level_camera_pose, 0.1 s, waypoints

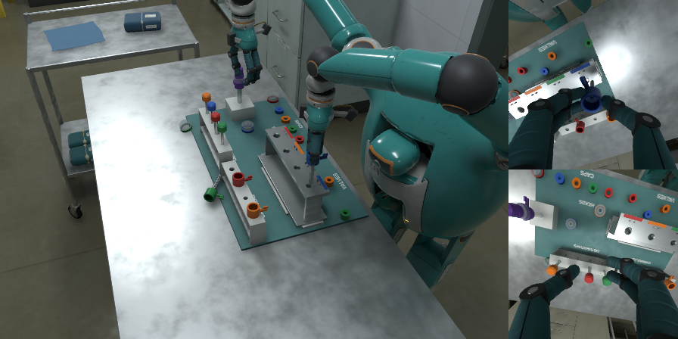R -29 673 1175, -1 100 0, 58 0 -81, 38, tips 0 -28 146, 12 27 147, -12 27 146. L 140 713 879, -1 100 0, -15 0 -99, 22, tips 0 19 145, 12 -19 146, -12 -21 146. Base. Camera 945, 0 65 76, 100 0 0
R493668544499600500558500419038t500500500i500500500m500500500 L535678470499600500485500401022t500500500i500500500m500500500 B500500500

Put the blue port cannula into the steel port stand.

R493668544499600498559499419038 L535678470499600500485499401007t500482493i500514495m500519492
